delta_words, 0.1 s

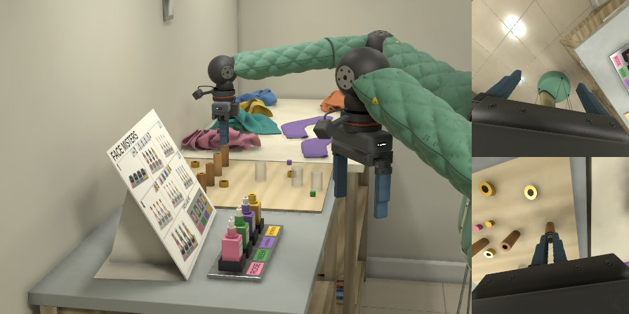R -42 554 2268, 0 100 0, 20 0 98, 10. L 198 406 1235, 0 100 0, -41 0 91, 110. Camera 642, 0 26 97, 100 1 0

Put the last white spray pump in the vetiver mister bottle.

R up 6 tipaway 0 close 10 L right 0
